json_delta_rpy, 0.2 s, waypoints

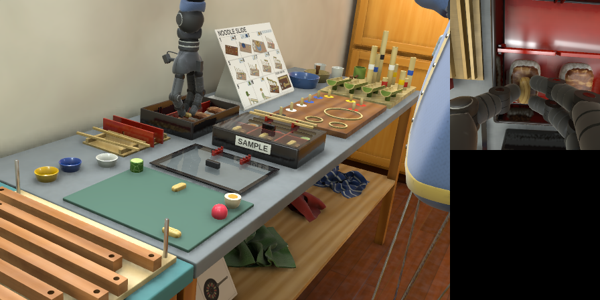R 810 -313 74, -1 0 -100, -20 -98 0, 11, tips 0 -18 176, 15 15 178, -15 16 178. Camera 196 1080 520, 30 -89 -35, -93 -35 8

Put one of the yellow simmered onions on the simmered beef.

{"arm": {"position": {"x": -0.5, "y": 0.4, "z": -11.2}, "rotation": {"roll": 0.0, "pitch": 0.0, "yaw": 0.3}, "grip": 0.06, "thumb": {"thumb_x": 0.0, "thumb_y": -0.5, "thumb_z": 0.0}, "index": {"index_x": 0.0, "index_y": 0.5, "index_z": 0.0}, "middle": {"middle_x": 0.0, "middle_y": 0.5, "middle_z": 0.0}}}
